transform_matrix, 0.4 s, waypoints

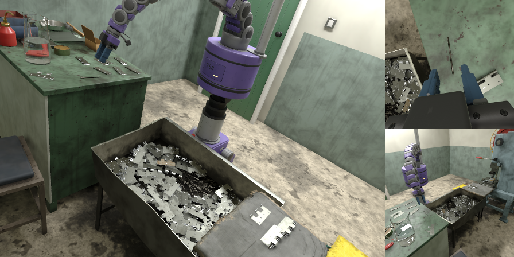R 675 -307 883, 42 -4 -91, -11 -99 0, 40. Base. Camera 1364 806 1344, -71 -49 -50, -66 71 24
matrix: 0.903 -0.106 0.417 0.675 -0.097 -0.994 -0.042 -0.307 0.419 -0.003 -0.908 0.883; gripper: 0.040
base: 0.000 0.000 0.000

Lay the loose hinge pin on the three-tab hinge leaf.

matrix: 0.902 -0.108 0.417 0.681 -0.100 -0.994 -0.040 -0.310 0.419 -0.006 -0.908 0.862; gripper: 0.019
base: 0.000 -0.001 0.000
